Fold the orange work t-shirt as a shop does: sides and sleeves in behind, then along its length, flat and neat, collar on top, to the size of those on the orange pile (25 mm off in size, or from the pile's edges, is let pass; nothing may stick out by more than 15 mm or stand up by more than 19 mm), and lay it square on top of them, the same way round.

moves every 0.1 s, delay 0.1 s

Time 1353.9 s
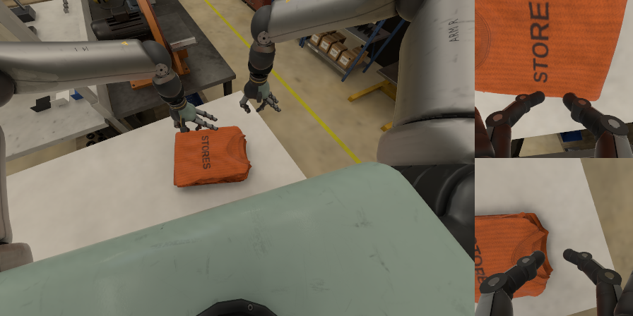C564 R519628369499600504599500511022t500480645i523602629m500520647r477603629e579522334 L454635349504600505401505489022t500521645i523398629m500481647r477398629e402534297

L508492470e494492495
L508492470499500500500e494493495
L508493470498500500500e494497496
L508494470e494498496
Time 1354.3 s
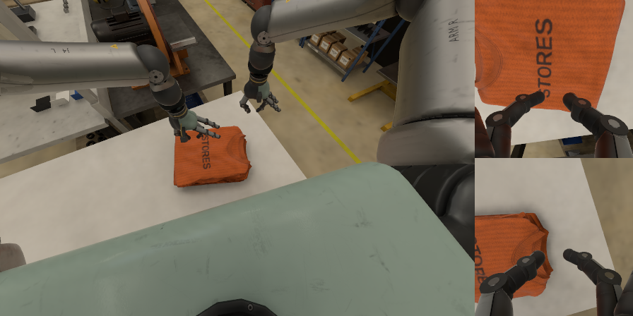C564 R519627369499600504599500511022t500480645i523602629m500520647r477603629e579522334 L457632338505600504401505489022t500521645i523398629m500481647r477398629e399531295

L507496470e494498496
L507497471499500499500
L507497473
L506498475498500500500
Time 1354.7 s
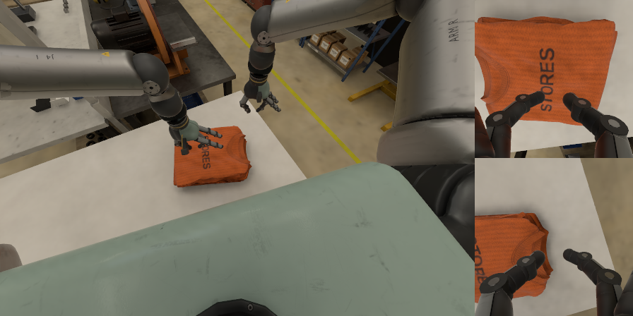C564 R519628369499600504599500511022t500480645i523602629m500520647r477603629e579522334 L460630326505600502401505489022t500521645i523398629m500481647r477398629e396530293

L505499478
L504499487
hold
hold
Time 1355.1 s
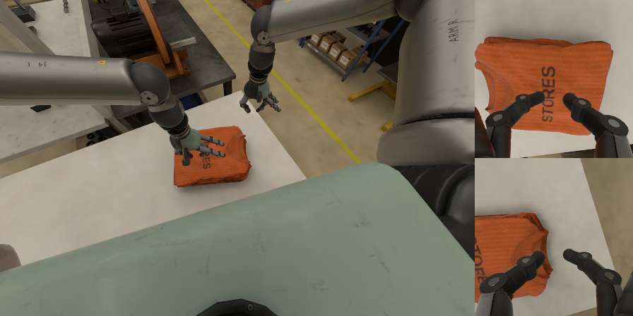C563 R519628369499600504599500511022t500480645i523602629m500520647r477603629e579522334 L462630318505600501401505489022t500521645i523398629m500481647r477398629e396531292

hold
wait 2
L500500499
hold
hold
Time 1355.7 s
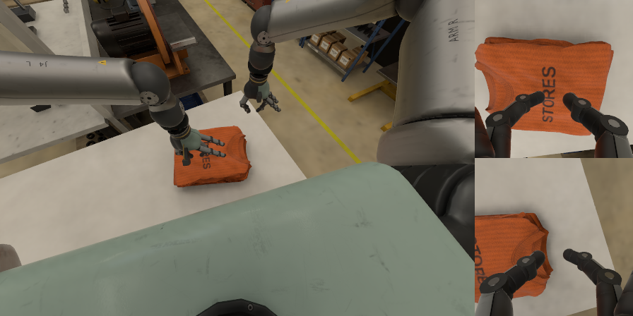C564 R519628369499600504599500511022t500480645i523602629m500520647r477603629e579522334 L462630318505600501401505489022t500521645i523398629m500481647r477398629e396531292

hold
L502501492502501500500
L505503486503501500500
L506505482504501501500
L507506481504501501500
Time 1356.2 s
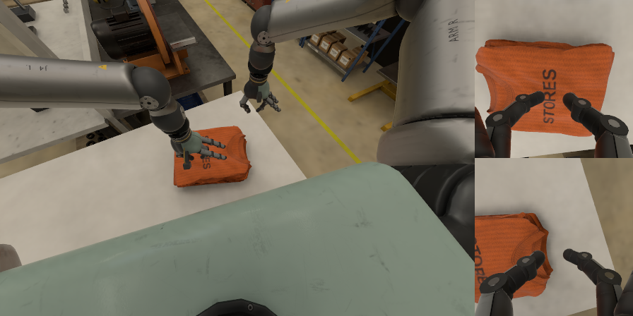C564 R519628369499600504599500511022t500480645i523602629m500520647r477603629e579522334 L463631315505600503401505490022t500521645i523398629m500481647r477398629e396531292

L507508480505502501500e505502504
L507509480505502501500
L506510481505502501500
L506512481505502501500
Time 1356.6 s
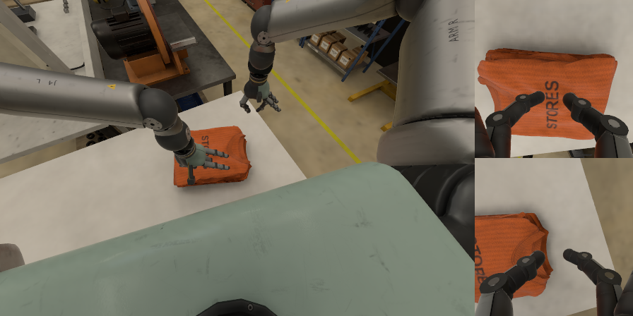C563 R519627369499600504599500511022t500480645i523602629m500520647r477603629e579522334 L466634308503599510400504492022t500521645i523398629m500481647r477398629e398532294

L506514482506502501500
L506515483506502501500
L505515485506502501500
L505515487506502502500
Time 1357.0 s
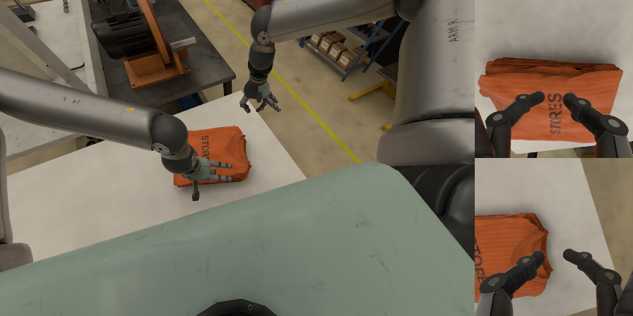C563 R519628369499600504599500511022t500480645i523602629m500520647r477603629e579522334 L469641300502598519400503496022t500521645i523398629m500481647r477398629e405539299

L504516488506502502500
L503518489505502501500
L503519491505502501500
L502520493505502501500
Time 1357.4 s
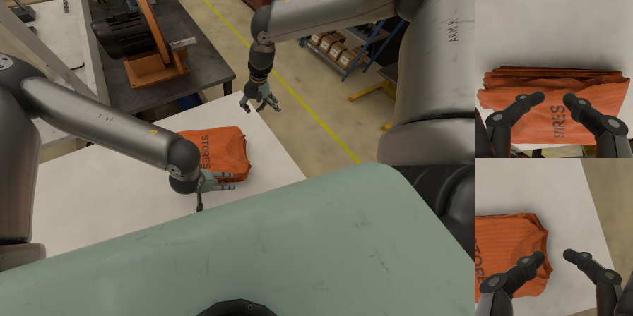C563 R519628369499600504599500511022t500480645i523602629m500520647r477603629e578522334 L470649296500596527400501499022t500521645i523398629m500481647r477398629e413546303

L502521493504502501500e513518504
L501519495504502501500
L501517497503502501500
L500516499502501501500
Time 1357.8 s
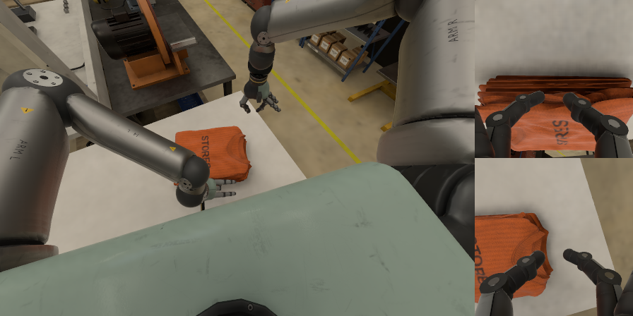C563 R519628369499600504599500511022t500480645i523602629m500520647r477603629e578522334 L471658294500595533400499502022t500521645i523398629m500481647r477398629e419554304

L499514503
L499511505
L499506505
L499501504
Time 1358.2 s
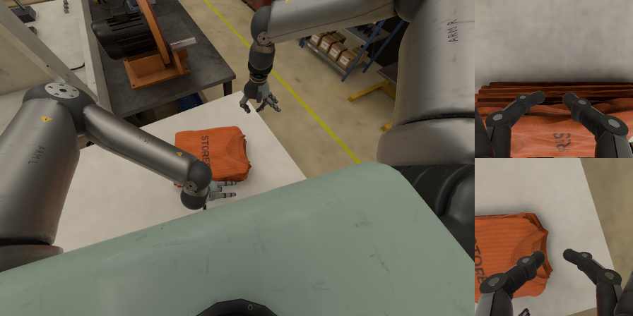C563 R519628369499600504599500511022t500480645i523602629m500520647r477603629e579522334 L471664296499594534400498503022t500521645i523398629m500481647r477398629e417558304

L499499504
L499499505
L499499506
L499499506
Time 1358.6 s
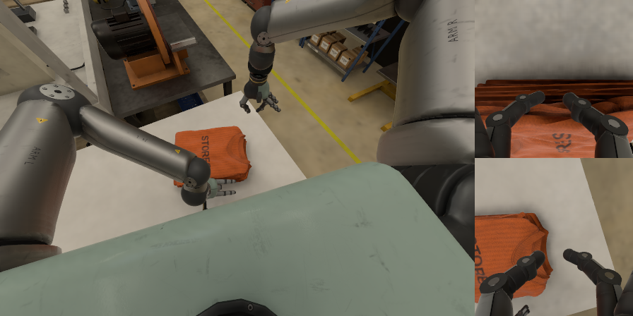C563 R519628369499600504599500511022t500480645i523602629m500520647r477603629e579522334 L471664298499594534400498503022t500521645i523398629m500481647r477398629e416558303

L499499506
L498499506
L498500506
L499500506
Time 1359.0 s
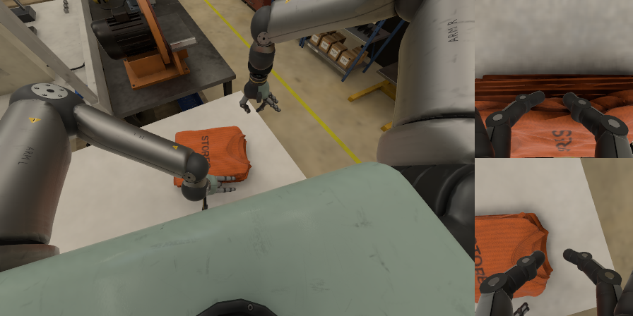C563 R519628369499600504599500511022t500480645i523602629m500520647r477603629e579522334 L470664301499594534400498503022t500521645i523398629m500481647r477398629e413557302

L500499506
L499499506
L499499505
L499499503
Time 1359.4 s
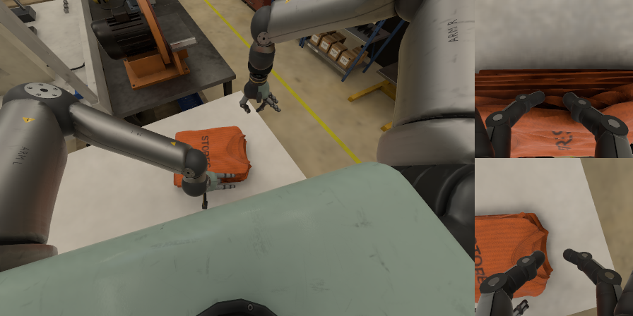C563 R519628369499600504599500511022t500480645i523602629m500520647r477603629e579522334 L470664304499594534400498503022t500521645i523398629m500481647r477398629e412556302

hold
L500500500
hold
hold
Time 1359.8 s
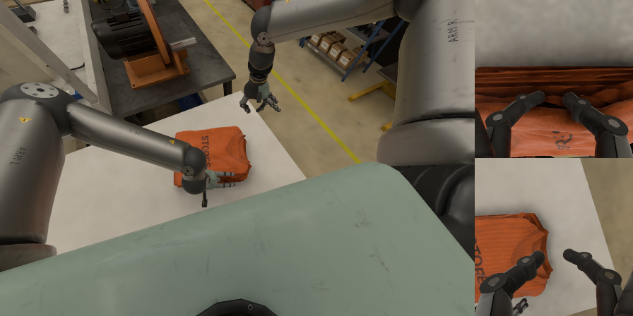C563 R519628369499600504599500511022t500480645i523602629m500520647r477603629e579522334 L470664306499594534400498503022t500521645i523398629m500481647r477398629e412556302

hold
L501498491e502499502
L503498484e507500504
L503498481e508502504
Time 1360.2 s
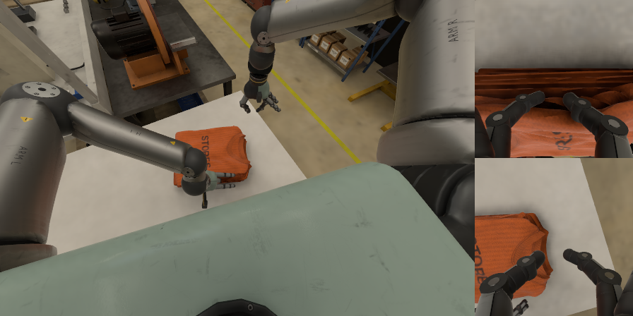C564 R519628369499600504599500511022t500480645i523602629m500520647r477603629e579522334 L471664303500594534400499503022t500521645i523398629m500481647r477398629e412556302

L501498480e507503503
L497498483
L493499488500500499500
L488499491
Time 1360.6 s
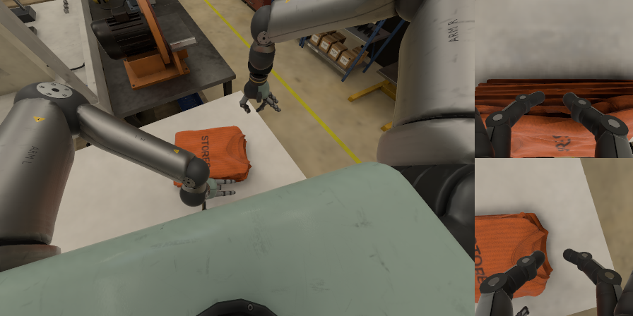C563 R519628369499600504599501511022t500480645i523602629m500520647r477603629e578522334 L470663296500594534400499503022t500521645i523398629m500481647r477398629e414557303

L483498493499501499500
L479498493498501498500e460500480
L477498492e451508474
L477499492499500498500
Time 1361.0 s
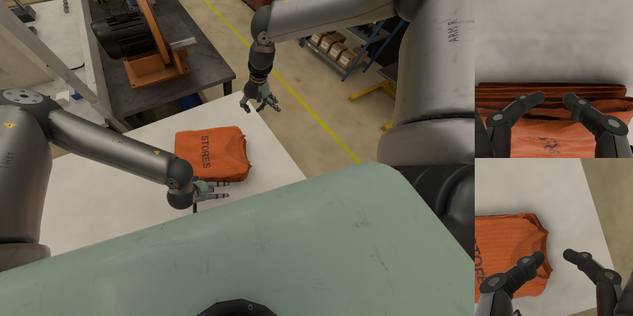C564 R519628369499600504599500511022t500480645i523602629m500520647r477603629e579522334 L461663293502595532400501504022t500521645i523398629m500481647r477398629e399558296

L479499494e459505471
L481500496e463509470
L481501497
L481501499
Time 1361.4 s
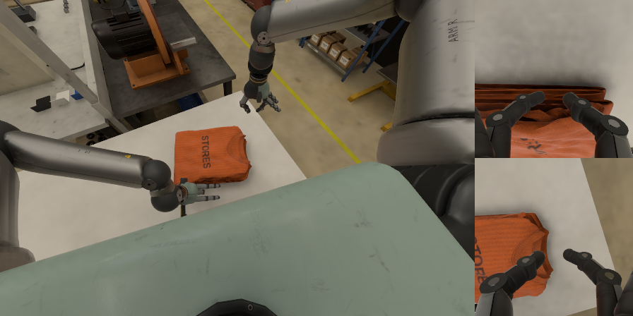C563 R519628369499600504599500511022t500480645i523602629m500520647r477603629e579522335 L454663292503595531400502504022t500521645i523398629m500481647r477398629e387560287

L483501500e476502473
L486502500e479507473
L487502501e482505476
L492501502e490501486
